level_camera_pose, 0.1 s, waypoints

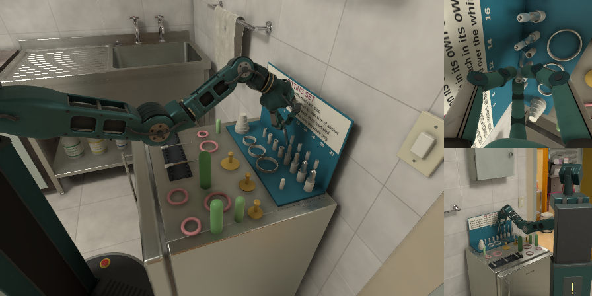R 208 414 678, 39 90 19, -92 38 10, 8, tips 0 -11 152, 12 7 152, -11 6 152. Base. Camera 588, 1 61 79, 100 -2 0
R552604419539590519408538510008t500500500i500500500m500500500 B500500500

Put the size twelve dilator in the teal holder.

R552604420540590519408539510000t500502499i495500498m506499498
